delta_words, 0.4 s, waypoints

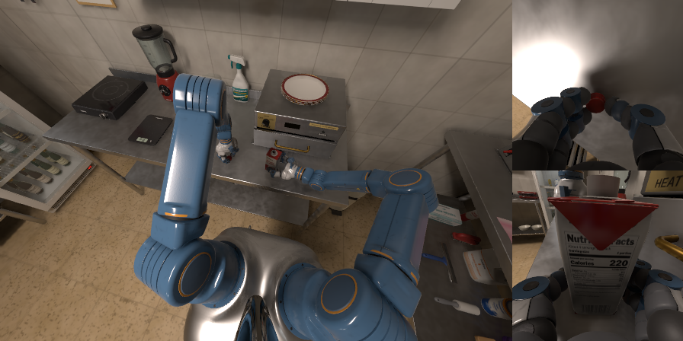R 89 686 458, -83 20 52, 53 0 85, 50, tips 0 -38 116, 15 34 117, -15 35 117. L -136 692 513, 0 100 -1, 75 0 66, 16, tips 0 20 116, 16 -18 118, -15 -19 118. Camera 730, 0 85 52, 100 0 0

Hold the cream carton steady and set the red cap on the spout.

R right 0 close 15t500509498i499493498m500493498 L right 67 near 13 tipaway 0 close 15t500496498i499503498m502504498
